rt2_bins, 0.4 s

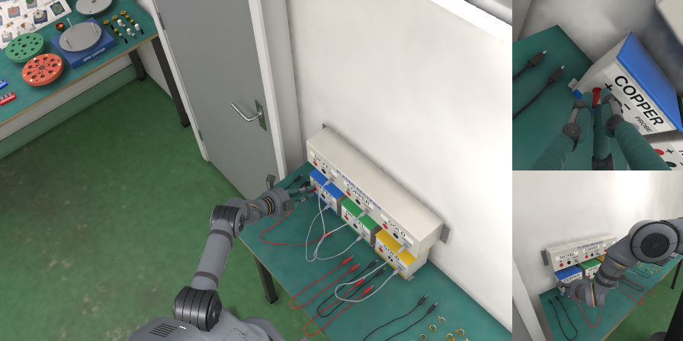R 493 -554 863, 1 -89 -46, 0 -46 89, 14. Base. Camera -430 100 2564, 53 -27 -80, -60 -79 -14

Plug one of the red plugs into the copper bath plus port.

0 128 128 128 129 128 128 203 128 128 128
